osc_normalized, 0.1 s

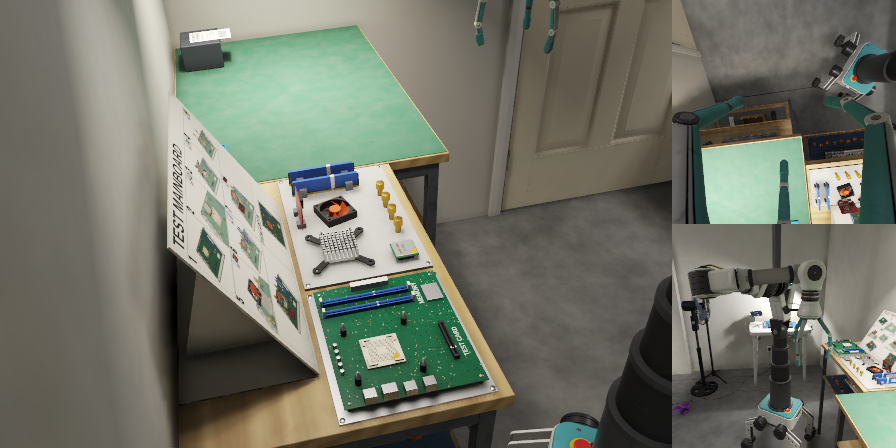R 361 -470 209, 0 0 -100, 7 100 0, 135, tips 0 -73 200, 64 37 200, -64 37 200. Camera 211 796 681, 33 -73 -60, -92 -38 -6

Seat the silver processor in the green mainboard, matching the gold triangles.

[0.023, 0.138, -0.026, -0.003, 0.002, -0.075, -0.32, 0.000, 0.025, 0.000, -0.022, -0.018, 0.000, 0.022, -0.018, 0.000]
